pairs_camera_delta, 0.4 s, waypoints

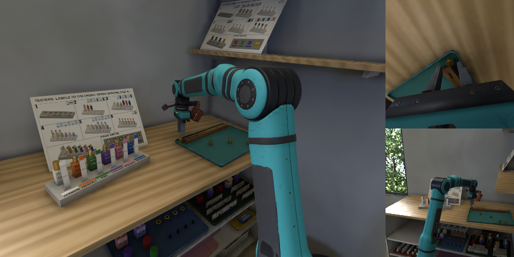R -61 17 1048, -5 92 38, -39 -37 84, 36. Camera 488, 5 -92 -38

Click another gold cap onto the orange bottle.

position x=-3 y=+29 z=+13 rotation rx=+0.4 ry=+0.7 rz=+0.1
